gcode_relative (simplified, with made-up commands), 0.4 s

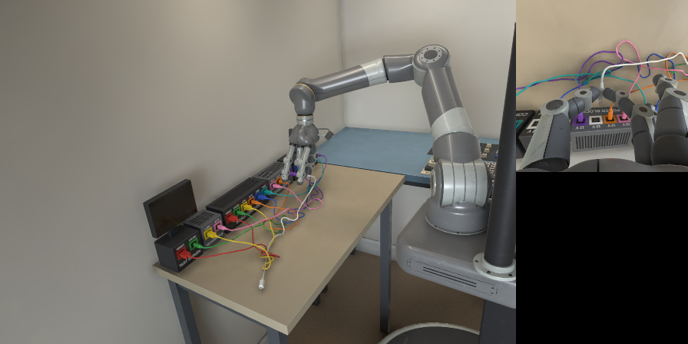R 581 -82 95, -2 13 -99, -7 99 13, 5, tips 0 -17 175, 30 95 176, 0 11 177, -30 95 176. Base. Camera -143 940 653, 63 -67 -40, -76 -64 -13

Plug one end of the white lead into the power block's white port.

G91 G1 X48.5 Y-2.1 Z-23.8 A2.6 B0.4 C-0.2 S0.0
